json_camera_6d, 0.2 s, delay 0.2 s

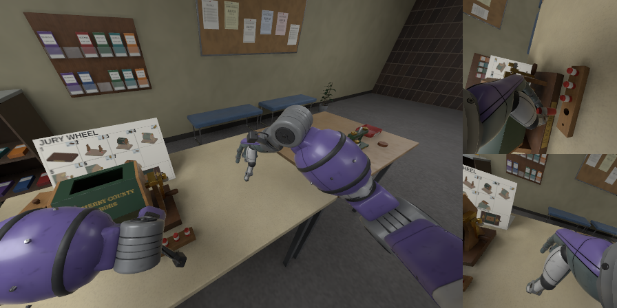R 35 44 506, -25 83 50, -28 -55 78, 48, tips 15 4 125, 15 91 125, 6 44 74, -10 41 66. L -240 234 447, -51 71 48, 2 56 -83, 4, tips 15 -32 124, 16 -59 125, 6 -44 67, -10 -41 60. Base. Head -15 35. Camera 1349, 0 -82 -57
{"right": {"position": [0.035, 0.044, 0.506], "rotation": [-0.927, -0.061, -0.369, -0.276, -0.555, 0.785], "gripper": 0.048, "thumb": [0.015, 0.004, 0.125], "index": [0.015, 0.091, 0.125], "middle": [0.006, 0.044, 0.074], "ring": [-0.010, 0.041, 0.066]}, "left": {"position": [-0.240, 0.234, 0.447], "rotation": [0.858, 0.416, 0.302, 0.016, 0.565, -0.825], "gripper": 0.004, "thumb": [0.015, -0.032, 0.124], "index": [0.016, -0.059, 0.125], "middle": [0.006, -0.044, 0.067], "ring": [-0.010, -0.041, 0.060]}, "base": [0.000, 0.000, 0.000], "head": [-0.255, 0.612]}

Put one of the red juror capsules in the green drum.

{"right": {"position": [0.035, 0.044, 0.506], "rotation": [-0.928, -0.061, -0.368, -0.276, -0.555, 0.785], "gripper": 0.048, "thumb": [0.015, 0.004, 0.125], "index": [0.015, 0.091, 0.125], "middle": [0.006, 0.044, 0.074], "ring": [-0.010, 0.041, 0.065]}, "left": {"position": [-0.268, 0.148, 0.390], "rotation": [0.868, 0.479, -0.131, -0.374, 0.457, -0.807], "gripper": 0.000, "thumb": [0.016, -0.037, 0.123], "index": [0.016, -0.055, 0.124], "middle": [0.006, -0.044, 0.067], "ring": [-0.010, -0.041, 0.060]}, "base": [0.000, 0.000, 0.000], "head": [-0.255, 0.612]}
